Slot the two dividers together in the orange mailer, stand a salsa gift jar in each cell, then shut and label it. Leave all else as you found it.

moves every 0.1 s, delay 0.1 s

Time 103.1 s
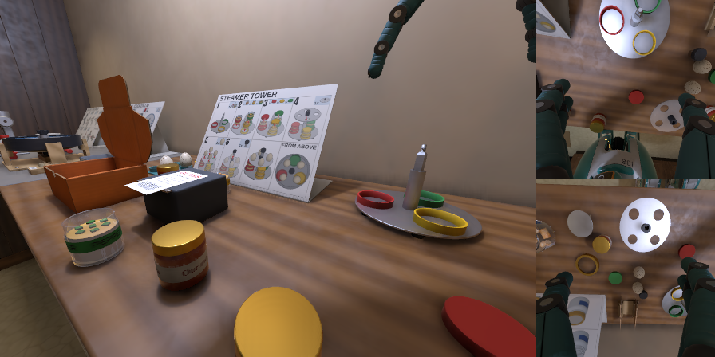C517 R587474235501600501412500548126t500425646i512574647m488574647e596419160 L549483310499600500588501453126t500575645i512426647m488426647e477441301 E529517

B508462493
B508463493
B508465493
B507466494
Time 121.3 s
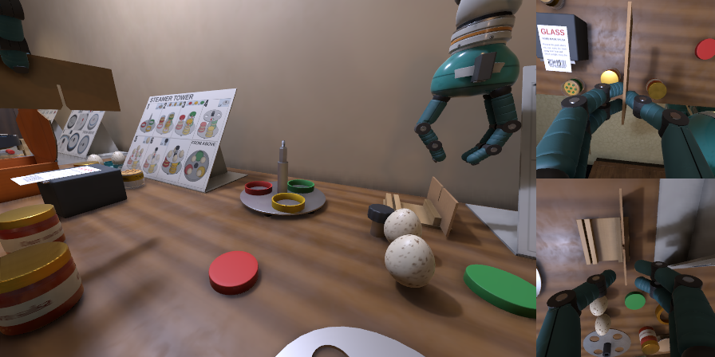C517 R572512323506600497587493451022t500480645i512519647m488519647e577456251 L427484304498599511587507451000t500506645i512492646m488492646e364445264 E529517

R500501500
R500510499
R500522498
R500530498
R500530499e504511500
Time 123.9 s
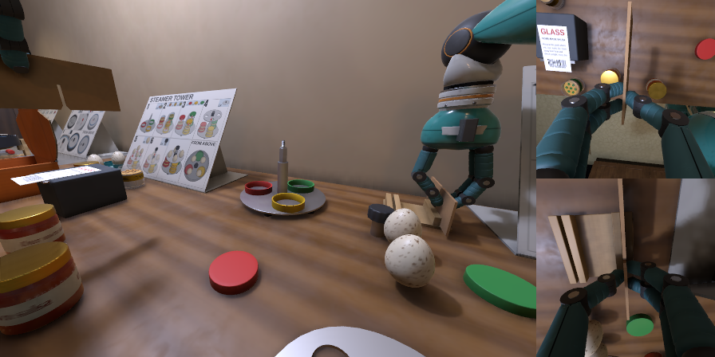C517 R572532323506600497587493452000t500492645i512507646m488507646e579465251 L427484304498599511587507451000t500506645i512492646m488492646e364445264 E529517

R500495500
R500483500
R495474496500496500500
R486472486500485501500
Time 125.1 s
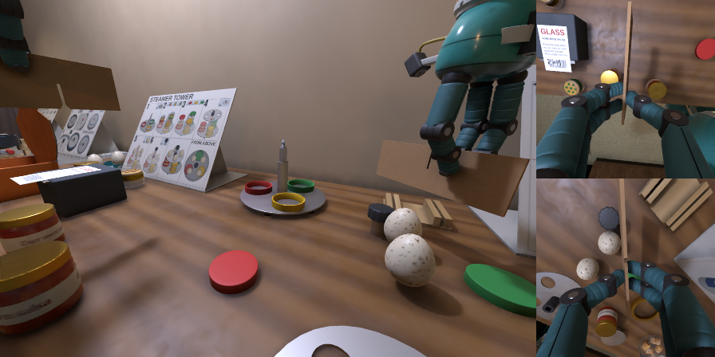C517 R547510297505600504592494540000t500492644i512507646m488507646e593449238 L427484304498599511587507452000t500506645i512492646m488492646e364445264 E529517

R468489465500468500500
R467490463499468500500
R469493464499470500500
R472493468500474499500
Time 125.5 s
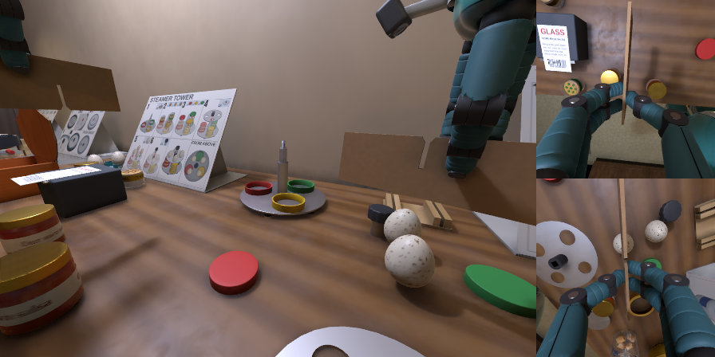C517 R533506282504600506563493577000t500492644i512507646m488507646e593445236 L427484304498599511587507451000t500506645i512492646m488492646e364445264 E529517

R478495476500480499500
R489498488499489500500
R497500497
hold
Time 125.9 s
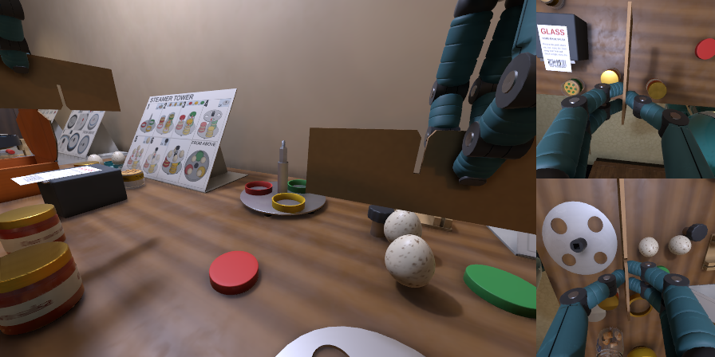C517 R527505275503600506547493588000t500492644i512507646m488507646e592444237 L427484304498599511587507451000t500506645i512492646m488492646e364445264 E529517

hold
hold
B500501500
B500503500
B499505500
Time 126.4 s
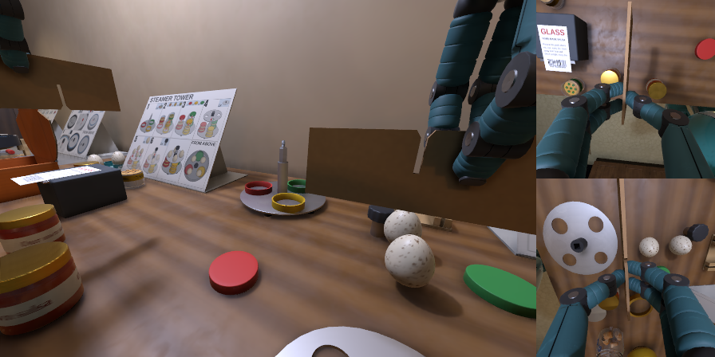C517 R527505275503600506548493588000t500492644i512507646m488507646e591445237 L427484304498599511587507451000t500506645i512492646m488492646e364445264 E529517

B499507500
B499508500
B499510500
B498512500
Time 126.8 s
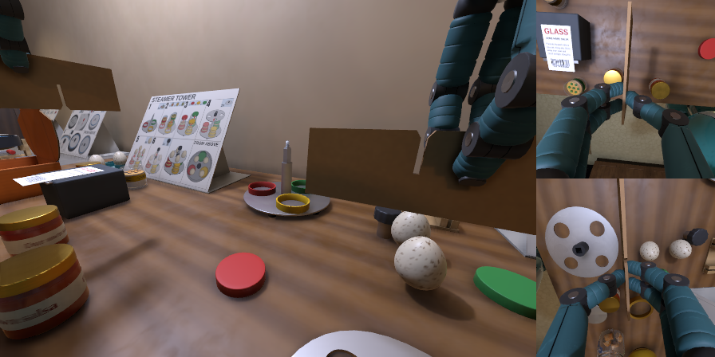C517 R527505275503600506548493588000t500492644i512507646m488507646e591445237 L427484304498599511587507451000t500506645i512492646m488492646e364445264 E529517

B498513500
B498515500
B498516500
B497518500
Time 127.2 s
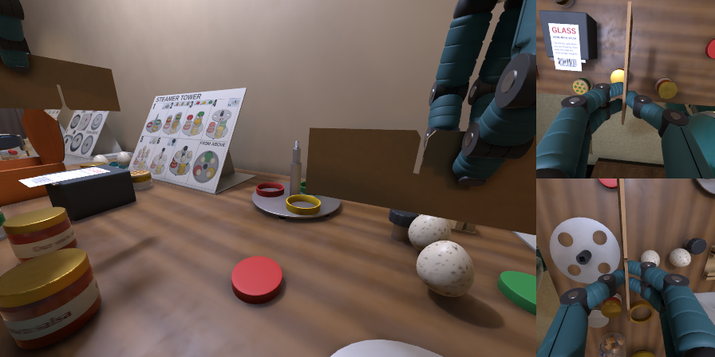C517 R527505275503600506548493588000t500492644i512507646m488507646e591445237 L427484304498599511587507452000t500506645i512492646m488492646e364445264 E529517

B497519500
B497521500
B497523500
B497524500
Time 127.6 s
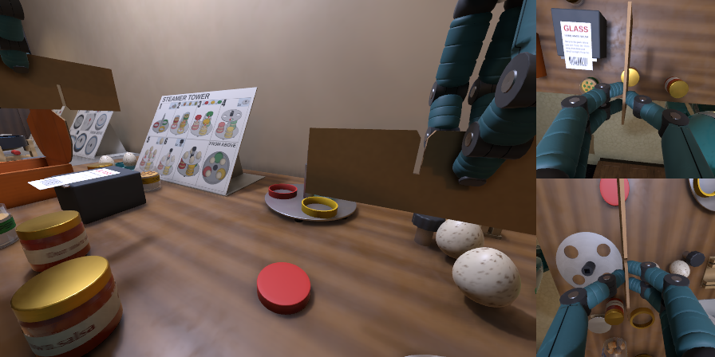C517 R527505275503600506548493588000t500492644i512507646m488507646e590445238 L427484304498599511587507452000t500506645i512492646m488492646e363445264 E529517

B496525500
B496527500
B496528500
B496529500
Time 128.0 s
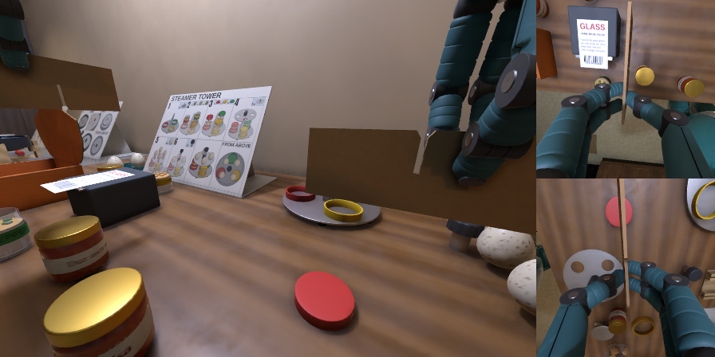C517 R527505275503600506548493588000t500492644i512507646m488507646e590445238 L427484304498599511587507452000t500506645i512492646m488492646e363445264 E529517

B496530500
B496532500
B495533500
B495534500
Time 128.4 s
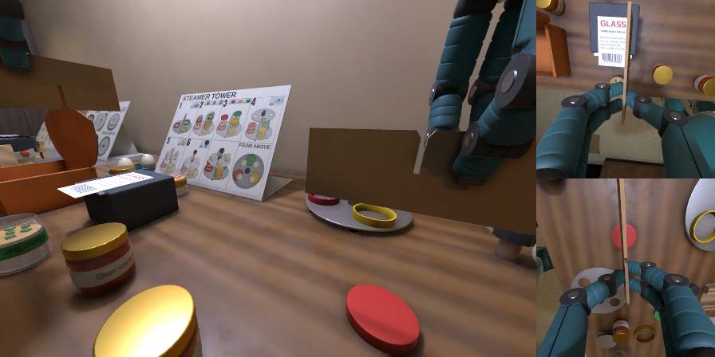C517 R527505275503600506548493588000t500492644i512507646m488507646e590445238 L427484304498599511587507452000t500506645i512492646m488492646e363445264 E529517

B495535500
B495536500
B495536500
B495537500
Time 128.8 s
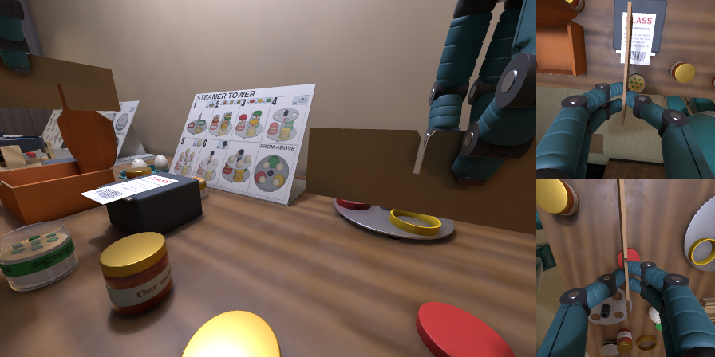C517 R527505275503600506548493588000t500492644i512507646m488507646e590445238 L427484304498599511587507451000t500506645i512492646m488492646e363445264 E529517

B495538500
B494539500
B494539500
B494540500
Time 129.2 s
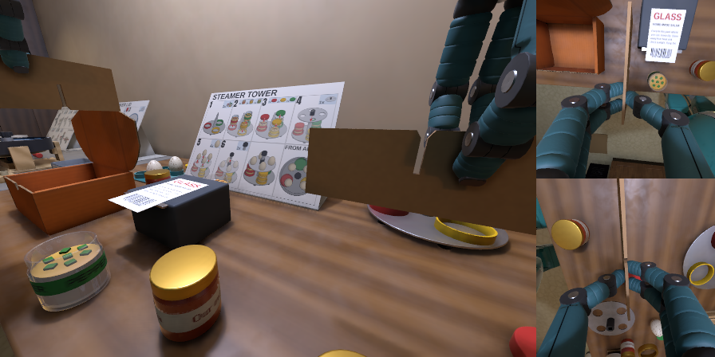C517 R527505275503600506548493588000t500492644i512507646m488507646e590445238 L427484304498599511587507452000t500506645i512492646m488492646e362445264 E529517

B495540500
B495541500
B494541500
Lt500478487i500520489 B494541499
